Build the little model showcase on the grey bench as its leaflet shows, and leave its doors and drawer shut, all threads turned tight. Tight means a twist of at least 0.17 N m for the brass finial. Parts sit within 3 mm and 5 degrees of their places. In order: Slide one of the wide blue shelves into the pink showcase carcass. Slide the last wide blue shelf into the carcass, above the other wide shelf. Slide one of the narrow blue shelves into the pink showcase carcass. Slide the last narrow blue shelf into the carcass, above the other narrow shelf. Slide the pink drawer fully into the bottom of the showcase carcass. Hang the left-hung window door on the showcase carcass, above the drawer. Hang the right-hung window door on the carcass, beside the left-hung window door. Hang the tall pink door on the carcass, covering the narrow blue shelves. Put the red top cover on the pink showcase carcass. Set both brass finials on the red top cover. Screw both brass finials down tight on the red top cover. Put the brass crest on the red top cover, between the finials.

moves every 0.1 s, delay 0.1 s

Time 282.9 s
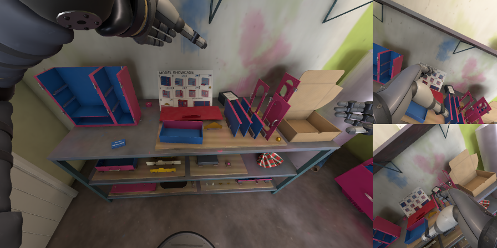C543 R594549307423533555559504581096t515488623i521606624m504606625r487607622l472604602e621609234 L500513335572547551552513416096t515512623i521394624m504394625r487393622l472396602e406526303

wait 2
Li501500500r500511501l500502501
Li502500500m501500500r500542494l502524507
Li502500500m502500500r502563467l506554496
Lr503551448l507561468
Ll505539455
Ll501511465
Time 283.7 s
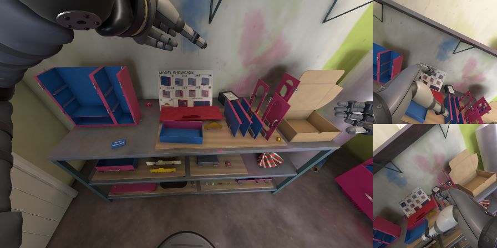C543 R594549307423533555559504581096t515488623i521606624m504606625r487607622l472604602e621609234 L500513335572547551552512416096t515512623i523394624m506394625r490460581l478459586e406526303

Ll500500486
Lt500499500i501502501m500501500r500499495l500499493
L500502501500501501500t500491501i500512501m500509500
L501506502501502503500t500489501i500514501m500512500
L501513505501504505500t500485501i500512500m500512500
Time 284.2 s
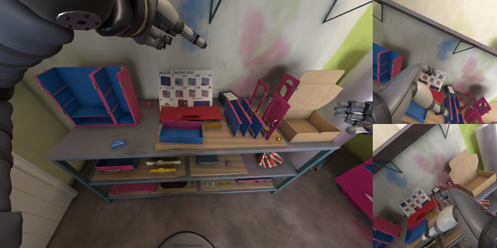C543 R594549307423533555559504581096t515488623i521606624m504606625r487607622l472604602e621609234 L500514335572547551551513415091t515507624i523403626m506399625r490460567l478461560e406527303

L502520508501506508500t500487500i500510499m500512500
L503527511502508511500t500487500i500511500m500512500
L503532513503509513500t500486500i500512500m500512500
L503531513503509513500t500487500i500512500m500512500
L503528511502509511500t500490500i500506500m501512500e492513499
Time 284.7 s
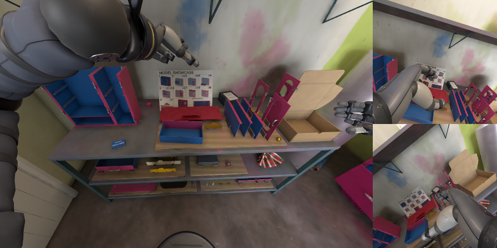C543 R594549307423533555559504581096t515488623i521606624m504606625r487607622l472604602e621609234 L501528340568559543536525410051t515486624i523421625m506418625r490460566l478461559e402535304

L502521508502507509500t500498500i500505500m501505500e493508498
L501514505501504506500t500498500i500503500m500504500
L501507503501502503500t500498500i500502500
Lt501485497i500507499m499508498r500500498l501499498
Lt500496499i500503499m500503499r500500499l501500500
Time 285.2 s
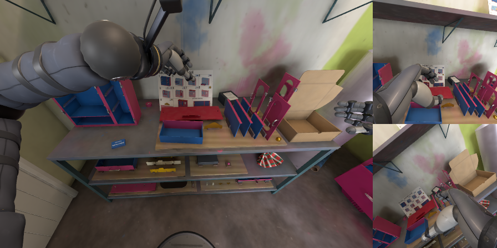C543 R594549307423533555559504581096t515488623i521606624m504606625r487607622l472604602e621609234 L502536343564566539524531408036t515479624i523428625m506428625r490460566l478461559e400538304

Lt500502500i500499500m500499500r500500501l500500501
Lr500500501
R500497500e500497500 L500498500i500498501e500497500
R500491500e500491500 L500491500e500490500
R500483500e500483500 L500482500e500483500
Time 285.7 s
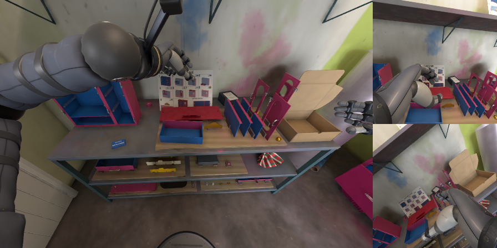C543 R594549307423533555559504581096t515488623i521606624m504606625r487607622l472604602e621609234 L502537343564566539524531408033t515477624i523429625m506429625r490460566l478461560e400538304

R500476499e502477501 L500476499e500478500
R499474499e503475501 L500475499e500477500
R500477500e502477500 L500477500e500478500
R500479500e500479500 L500479500e500480500
R500482500e498482499 L500482500e499481500
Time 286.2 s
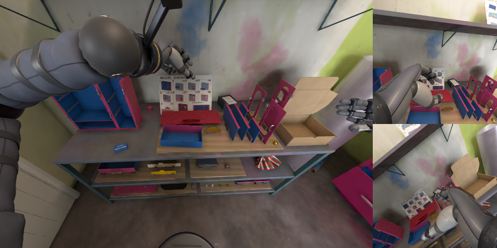C543 R594547307423533555559504581096t515488623i521606624m504606625r487607622l472604602e622606234 L502535343564566539524531408034t515478624i523429626m506429625r490460566l478461560e400536304

R500488500e495488498 L500488500e499485500
hold
hold
hold
hold
